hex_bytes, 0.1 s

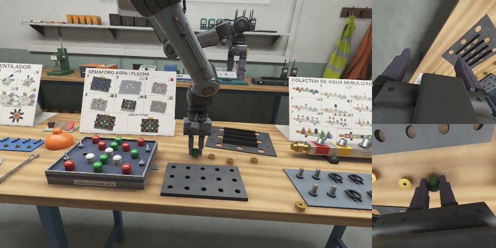R 50 370 647, 0 100 0, -100 0 -4, 24. L 255 128 1056, 0 100 0, 31 0 -95, 94. Base. Camera 399, 2 38 93, 100 -4 0

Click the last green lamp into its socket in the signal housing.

80480C74B800800800FC8800800800800800800000800800800
